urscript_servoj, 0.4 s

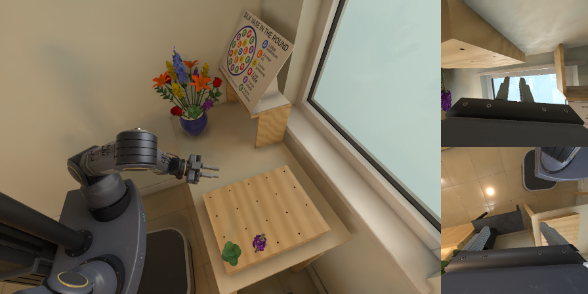R joints 34 -13 20 82 -15 105 -20, 282 -378 409, 0 0 -100, 0 100 0, 110. L joints -41 68 -53 137 -10 -79 17, 493 166 71, 92 -17 -34, 24 95 19, 21. Torso joints 517. Base. Camera 458 -298 806, 8 63 -77, 98 -20 -6
servoj([0.6021, -0.2283, 0.3407, 1.4294, -0.2704, 1.8247, -0.3476]) # right
rq_move(0) # right
servoj([-0.7122, 1.1806, -0.9311, 2.3887, -0.1661, -1.3834, 0.2970]) # left
rq_move(207) # left
set_torso([0.517])
set_base([0.000, 0.000, 0.0000])

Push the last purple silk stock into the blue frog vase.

servoj([0.6024, -0.2291, 0.3393, 1.4347, -0.2697, 1.8199, -0.3482]) # right
servoj([-0.7713, 1.1510, -0.9293, 2.2414, -0.4556, -1.2486, 0.3501]) # left
set_torso([0.519])
set_base([0.000, 0.000, 0.0003])
